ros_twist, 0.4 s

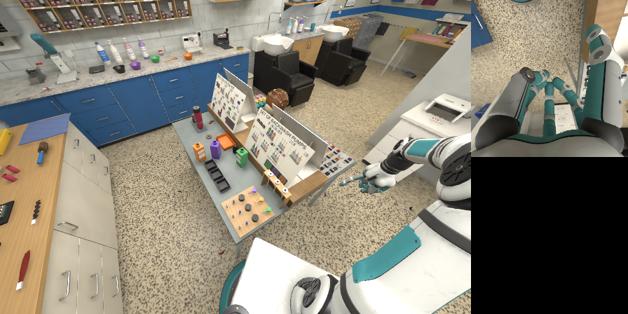R 576 -163 267, -1 0 -100, 100 -10 -1, 10, tips 0 -13 147, 86 -28 147, 8 10 147, -8 10 147, -12 -4 147. Base. Head 25 50. Camera 17 213 904, 58 27 -77, 42 -91 0

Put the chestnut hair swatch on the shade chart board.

twist: {linear: {x: -0.006, y: 0.008, z: 0.004}, angular: {x: -0.01, y: -0.01, z: 0.00}}
gripper: {position: 0.009}
thumb: {thumb_x: 0.000, thumb_y: 0.000, thumb_z: 0.000}
index: {index_x: 0.000, index_y: 0.000, index_z: 0.000}
middle: {middle_x: 0.000, middle_y: 0.000, middle_z: 0.000}
ring: {ring_x: 0.000, ring_y: 0.000, ring_z: 0.000}
little: {little_x: 0.000, little_y: 0.000, little_z: 0.000}
cmd_vel: {linear: {x: -0.144, y: 0.161}, angular: {z: 0.004}}
head: {pan: 0.00, tilt: 0.00}
